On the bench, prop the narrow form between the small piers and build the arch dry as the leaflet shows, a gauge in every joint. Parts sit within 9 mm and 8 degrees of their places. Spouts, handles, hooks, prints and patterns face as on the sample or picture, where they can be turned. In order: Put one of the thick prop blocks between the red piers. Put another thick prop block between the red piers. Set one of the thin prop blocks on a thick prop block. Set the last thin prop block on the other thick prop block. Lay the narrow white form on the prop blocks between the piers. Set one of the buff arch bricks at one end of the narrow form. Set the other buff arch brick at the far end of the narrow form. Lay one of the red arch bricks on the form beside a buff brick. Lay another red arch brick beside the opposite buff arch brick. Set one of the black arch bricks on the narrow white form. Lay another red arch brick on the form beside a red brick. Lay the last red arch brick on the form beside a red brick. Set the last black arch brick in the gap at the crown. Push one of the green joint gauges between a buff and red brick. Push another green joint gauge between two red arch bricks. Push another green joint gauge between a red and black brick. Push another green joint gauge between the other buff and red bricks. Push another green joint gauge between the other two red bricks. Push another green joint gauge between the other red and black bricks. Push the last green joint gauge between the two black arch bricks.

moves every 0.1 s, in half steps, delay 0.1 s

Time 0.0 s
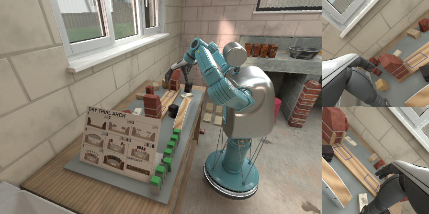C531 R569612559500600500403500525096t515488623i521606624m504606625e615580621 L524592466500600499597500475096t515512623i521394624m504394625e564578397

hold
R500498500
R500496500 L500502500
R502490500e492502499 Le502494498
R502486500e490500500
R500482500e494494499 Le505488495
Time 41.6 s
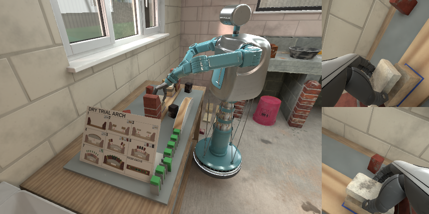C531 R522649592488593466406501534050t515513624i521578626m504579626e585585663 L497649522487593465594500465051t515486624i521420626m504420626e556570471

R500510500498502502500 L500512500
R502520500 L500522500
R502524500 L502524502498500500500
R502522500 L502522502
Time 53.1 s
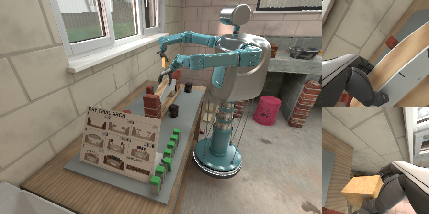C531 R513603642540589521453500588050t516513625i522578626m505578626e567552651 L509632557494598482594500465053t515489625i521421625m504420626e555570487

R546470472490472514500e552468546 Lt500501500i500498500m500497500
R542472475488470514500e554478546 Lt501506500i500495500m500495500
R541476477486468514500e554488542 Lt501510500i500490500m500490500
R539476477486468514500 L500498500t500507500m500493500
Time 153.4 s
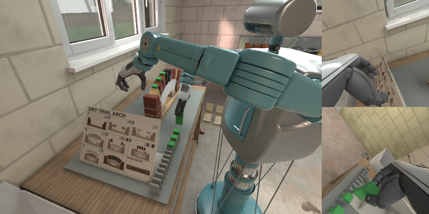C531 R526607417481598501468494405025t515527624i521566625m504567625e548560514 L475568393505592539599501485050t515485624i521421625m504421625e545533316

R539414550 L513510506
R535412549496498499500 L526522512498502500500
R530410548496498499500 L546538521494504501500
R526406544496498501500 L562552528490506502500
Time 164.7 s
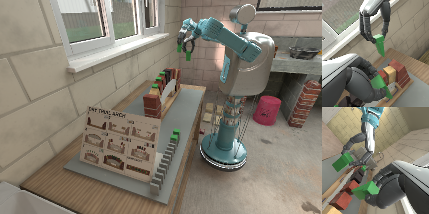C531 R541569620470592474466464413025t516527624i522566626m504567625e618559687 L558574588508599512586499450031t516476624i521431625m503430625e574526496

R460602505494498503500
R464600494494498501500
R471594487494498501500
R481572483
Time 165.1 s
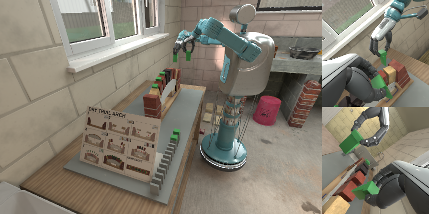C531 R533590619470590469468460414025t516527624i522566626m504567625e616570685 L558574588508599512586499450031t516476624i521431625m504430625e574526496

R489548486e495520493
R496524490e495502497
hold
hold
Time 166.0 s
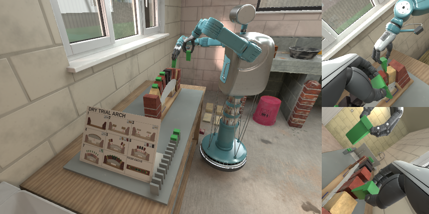C531 R532598617469590468469459414025t516527624i522566626m504567625e615574684 L558574588508599512586499450031t516476624i521431625m504430625e574526496

R495536483
R495534483
R495528485
R494526487
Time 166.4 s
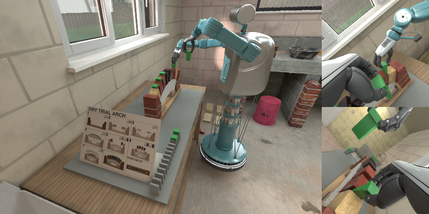C531 R530605614469590468470459414025t516527624i522566625m504567625e613577682 L558574588508599512586499450031t516476624i521431625m504430625e574526496

R496526487
R496526487t501519495i499489497m500493497
R496526487 Lt501479494
R496526487
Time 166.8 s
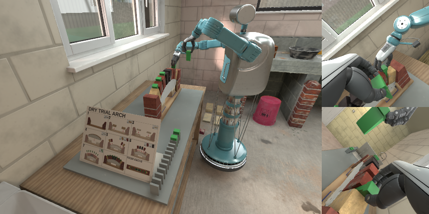C531 R529610611469590468470459414024t516527624i522566625m504566625e612580681 L558574588508599512586499450031t516476624i521431625m504430625e574526496

R496522489t501514496i499491498m500495498
Rt500505499i500497500m500498500
R500500498t501500500i500501500m500501500
Rt500499500i500502500m500502500
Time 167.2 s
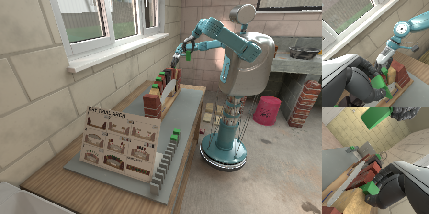C531 R529613610469589467470458414026t516525624i521566626m504567625e611581680 L558574588507599512586499450031t515476624i521431625m504430625e574526496

R498498500t500499500i500503500m500503500
R501484506t500499500i500504500m500503500
R504468513t500495500i500507500m500506500 L498500500
R511448527502506498500t500492500i500508500m500507500e516464522 L487500506498498500500
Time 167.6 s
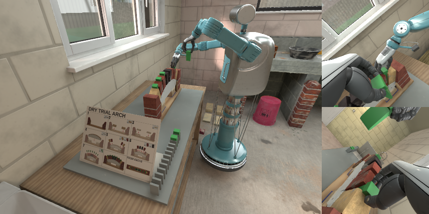C531 R529611610469590468470459414032t516523625i521569626m504570625e612580681 L558574588508599512586499450031t515476624i521431625m504430625e574526496

R517438538503514495500t500498500i500502500m500502500e528452532 L472500513496498503500
R527446552505524495500t500495500i500504500m500505500 L451502522493496505500
R537466563507528493500t500492500i500508500m500509500 L432504530489492506500
R540490566507530491500t499486500i500515500m500515500 L419504538485488509500
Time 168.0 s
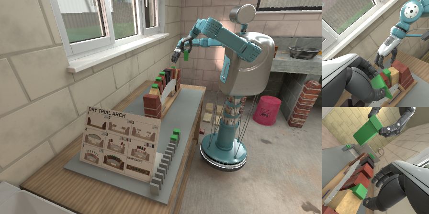C531 R534600620468591475458462418043t516517625i521575626m504576625e621570689 L550575592505600508588499452031t515476624i521431625m504430625e573527504

R539510562507532491500t500483500i500518500m500517500 L414506541481486509500
R538520558507534491500t500484500i500517500m500516500 L417512536481486509500
R538522558504534489500 L425522527483488509500
R539524560504532489500 L443542512485490509500e497540551
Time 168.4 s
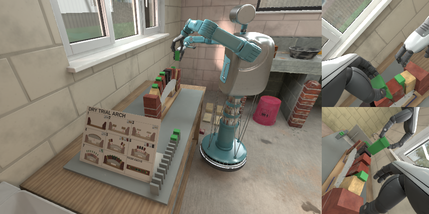C531 R542602634470594487436470429082t515498625i521596626m504595626e634567695 L532577599499600495592499461031t515476624i521431625m504430625e573531522

R541526562504532489500 L461560498487492508500e485558529
R541524562502528489500 L479558493493494505500e483552509
R536524559503522491500 L491540493496496503500e488540498
R530518546501516494500 L497520494
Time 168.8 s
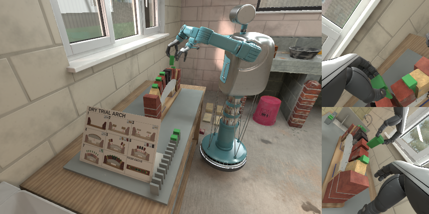C531 R551607647475597495420476444088t515495625i521599626m504598625e647565698 L525588599496599487594499466031t515476624i521431625m504430625e570541526

R521512531501510496500 L500508498
R509506517
R503502506
hold
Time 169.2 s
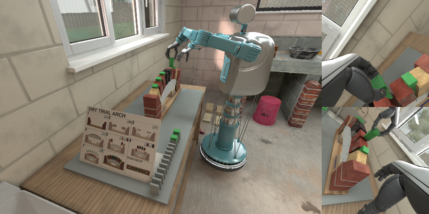C531 R555610653477597497416479449088t515495625i521599626m504598625e651565698 L525589598496599487594500466031t515476624i521431625m504430625e570542525

hold
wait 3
R498500498
hold
hold
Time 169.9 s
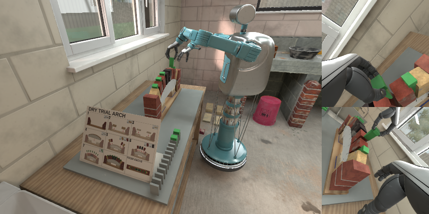C531 R555610653477597497417479449088t515495625i521599626m504598625e650565698 L525589598496599487594500466031t515476624i521431625m504430625e570542525

hold
L499508494
L496520490
L496540487500502500500
L495554485
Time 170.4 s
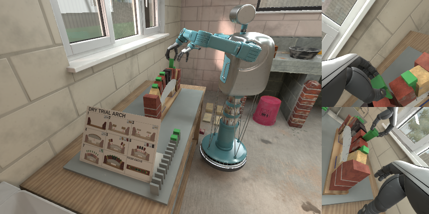C531 R555609653477597497417479449088t515495625i521599626m504598625e650565698 L524594597495599487594500466031t515476624i521431625m504430625e569545523

L495558485
L493554485
L496542489
L497526492t502484496i500510498m500505499
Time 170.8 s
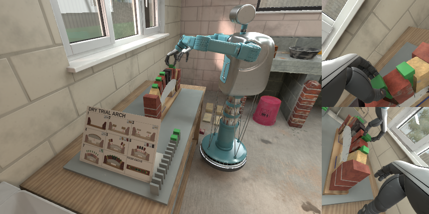C531 R555610653477597497417479449088t515495625i521599626m504598625e650565698 L523605594495599487594500465031t515476624i521431625m504430625e567550520

L499512496t501494499i500503500m500502500
Lt500501500i500499500m500499500
Lt499501500i500499500
R500500500 L500498500t499502500i500498500m500498500
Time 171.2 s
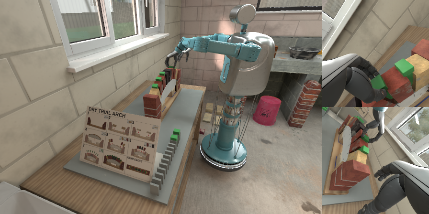C531 R555609653477597497417479449088t515495625i521599626m504598625e650565698 L523606593495599487594500465034t515478624i521429625m504429625e567551520

L501484506t500502500i500498500m500497500
L503466508t500506500i500494500m500493500
L508448501t500507500i500493500m500493500e506468497
Re500500500 L513442484e505462481
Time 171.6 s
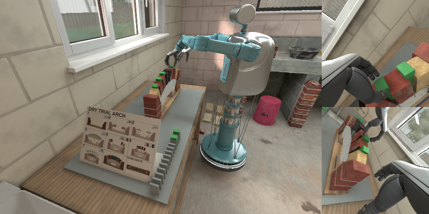C531 R555609653477597497417479449088t515495625i521599626m504598625e650565698 L524600594495599487594500465044t515483624i522424625m504423625e567548520

L520456450t500503500e497468448
L523478421502500500500e494478416
L522496403
L523508397502500498500
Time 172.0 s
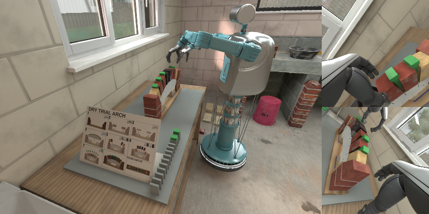C531 R555609653477597497417479449088t515495625i521599626m504598625e650564698 L528594579495599488594501465050t515486624i522421625m504421625e567542504

L523516395
L523520395502500498500e518508391
L521524395e525510396
L519524397502498498500e531518397
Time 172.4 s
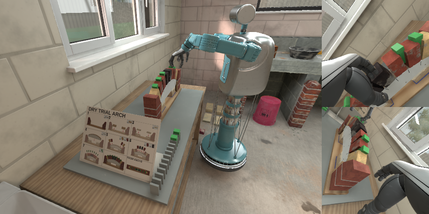C531 R555610653477597497417479449088t515495625i521599626m504598625e650565698 L533598557496599489594500465050t515486624i522421625m504421625e570545480

L517524398e540520398
L515528396502500498500e548522403
L511526395502500498500e557522405
L507526395502500498500
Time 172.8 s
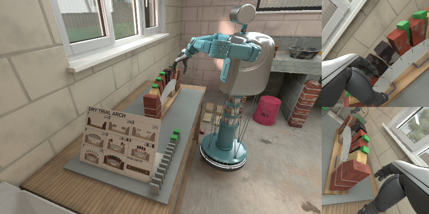C531 R555610653477597497417479449088t515495625i521599626m504598625e650565698 L536603534497600491594500465050t515486624i522421625m504421625e581549459

L505526396502500498500
L501526396502500498500
L498524395
L494526395502500500500
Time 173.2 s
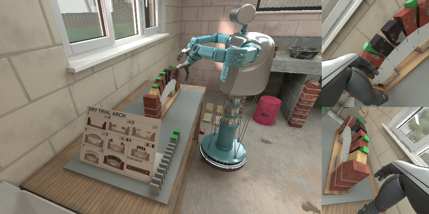C531 R555609653477597497417479449088t515495625i521599626m504598625e650565698 L536609512498600493594499465050t515486624i522421625m504421625e596556442

L491524396502500500500
L490526394502500498500
L486524395502500498500
L482524395502500500500
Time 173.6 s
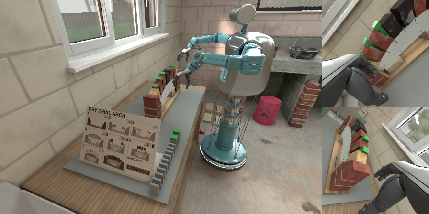C531 R555609653477597497417479449088t515495625i521599626m504598625e650565698 L534614489499600495594499465050t515486624i522421625m504421625e611561434

L479526398502500500500
L479528398
L477530398502500500500
L477532400
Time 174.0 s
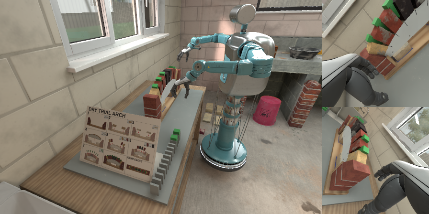C531 R555609653477597497417479449088t515495625i521599626m504598625e650565698 L529620467500600497594499465050t515486624i522421625m504421625e618562432

L478540404502500500500
L480548406
L481558412500500500500
L483568422500500500500
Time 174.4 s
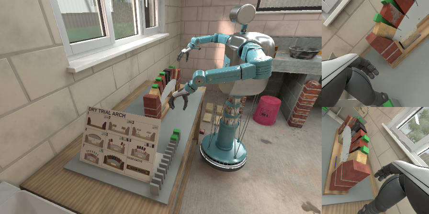C531 R555609653477597497417479449088t515495625i521599626m504598625e650565698 L525630447500600499594499465050t515486624i522421625m504421625e616564432

L487578437e460510513
L490580453500500500500
L493566473
L498550490
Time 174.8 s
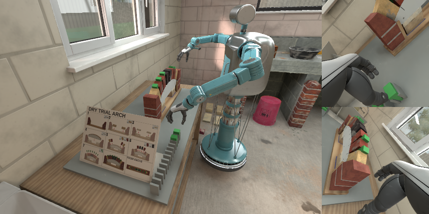C531 R555609653477597497417479449088t515495625i521599626m504598625e650565698 L523646437501600500594499465050t515486624i522421625m504421625e608567436

L500526498
hold
hold
hold
hold
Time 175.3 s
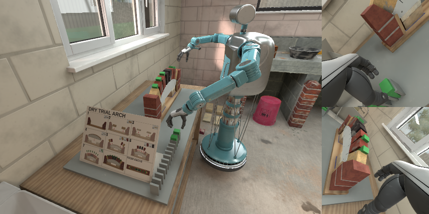C531 R555609653477597497417479449088t515495625i521599626m504598625e650565698 L523650437500600499594499465050t515486624i522421625m504421625e607569436

L500508500498500498500
L498518502495498497500
L498528502493498495500
L498534502493500495500t500496500i500503500m500503500
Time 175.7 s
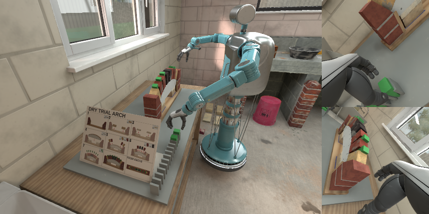C531 R555609653477597497417479449088t515495625i521599626m504598625e650565698 L523653437503600496594496466050t515486624i522421625m504421625e605570437

L500532502t500491500i500508500m500508500
L500526500t500498500i500502500m500502500
L502516498500498500500t501489498i499507499m500503499
Lt500499500i500502500m500502500
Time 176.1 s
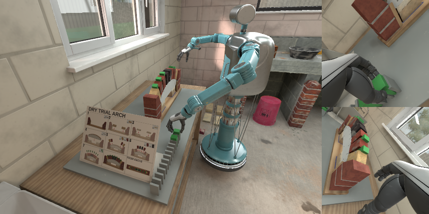C531 R555609653477597497417479449088t515495625i521599626m504598625e650565698 L523659437504600495594495466039t515480624i521426625m504425625e603572439

L500500500t500497500i500505500m500504500
Lt500503501i500499501m500504501
Li500499500m500504500
Lt500493499i500505499m500502500
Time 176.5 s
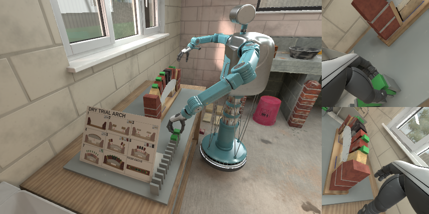C531 R555609653477597497417479449088t515495625i521599626m504598625e650565698 L523659437504600495594495467036t515480625i521428626m504429625e603572439

Lt502477494i499516496m500506498
L500496500t503465488i499523493m500510496
L498482502m500511496
L498462502t503469489i499522493m500512496
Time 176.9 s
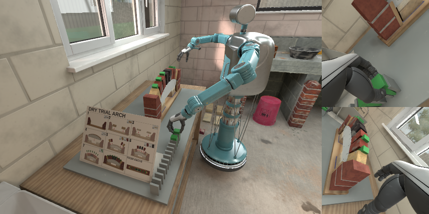C531 R555609653477597497417479449088t515495625i521599626m504598625e650565698 L522657437504600495594495467030t515476624i521431625m504430625e603571438

L499432504t503472491i499520494m501511497
L497410509t502474492i500519495m501510497
L499402520t502477493i500517495m501508497
L504404538t501480494i500514496m500507497
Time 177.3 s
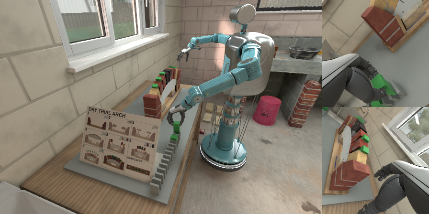C531 R555609653477597497417479449088t515495625i521599626m504598625e650565698 L522640439504600495594495467030t515476624i521431625m504431625e609565435

L508414559500502500500t501482496i499512497m500506498
L513426575498502500500t501484496i499511497
L517438586t501485496m500505498
L520444592500500502500t501485497i500510498
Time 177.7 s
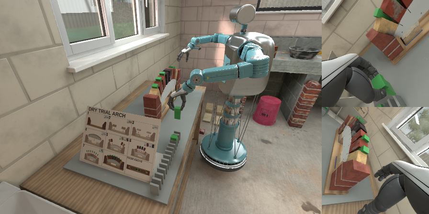C531 R555609653477597497417479449088t515495625i521599626m504598625e650565698 L525623454503600493594495466031t515477624i521431625m504431625e615562433

L520450596500500502500t501484496i500511497
L521454598t502480495i500513496m500506498e490486502
L519458600500500500500e481482505
L519460600498500502500t502479494m500507498e471482509
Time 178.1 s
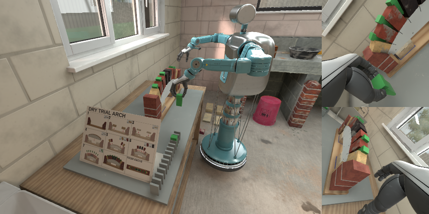C531 R555609653477597497417479449088t515495625i521599626m504598625e650564698 L529613475502600493594496466031t515477624i521432625m504431625e613559433

L517460601t502478494i499514496e462480517
L513460599e453476524
L507460600500500500500t502477494e445468532
L505458603498500502500e440462539
